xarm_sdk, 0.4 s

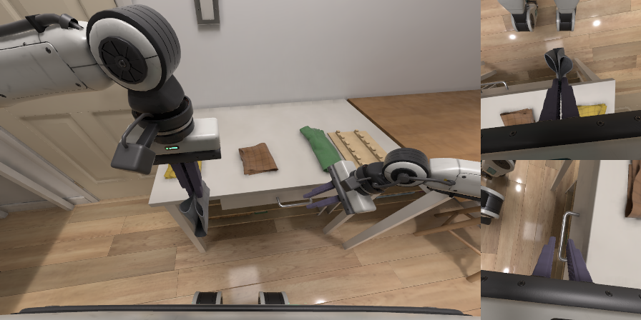R 400 -227 781, 19 37 -91, 96 13 26, 22. L 330 97 957, 0 0 -100, -14 99 0, 4. Base. Head 0 48. Camera 149 0 1260, 67 0 -74, 0 -100 0
right.set_servo_cartesian([399.5, -226.6, 781.2, 164.3, -19.3, 103.3])
right.set_gripper_position(149)
left.set_servo_cartesian([330.4, 97.4, 957.4, 179.8, 0.0, -172.2])
left.set_gripper_position(27)
base.move(0.0, 0.0, 0.0)
head.move(0.1, 48.1)

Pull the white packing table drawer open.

right.set_servo_cartesian([409.0, -214.2, 752.7, 164.2, -19.2, 103.2])
left.set_servo_cartesian([330.4, 97.4, 957.5, 179.7, 0.0, -172.3])
left.set_gripper_position(9)
base.move(0.2, 0.0, 0.0)
